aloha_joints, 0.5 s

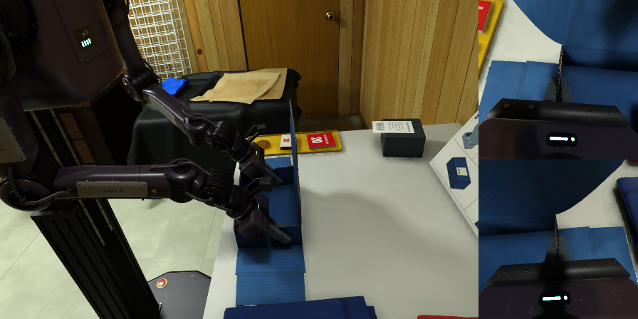R joints -17 -7 -14 93 20 -36 -9, 474 -123 835, 63 -1 -77, -1 -100 0, 2. L joints -5 21 -43 92 23 -43 28, 465 112 827, 64 -1 -77, -1 -100 1, 7. Torso joints 884. Base. Camera 486 -655 1405, -13 83 -54, 99 6 -15
[-0.085, 0.359, -0.756, 1.598, 0.410, -0.745, 0.483, 0.06, -0.293, -0.116, -0.249, 1.617, 0.343, -0.628, -0.151, 0.02, 0.884, 0.000, 0.000, 0.000]

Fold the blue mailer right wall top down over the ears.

[-0.088, 0.361, -0.760, 1.594, 0.415, -0.735, 0.482, 0.00, -0.296, -0.115, -0.248, 1.616, 0.338, -0.617, -0.147, 0.31, 0.884, 0.000, 0.000, 0.000]
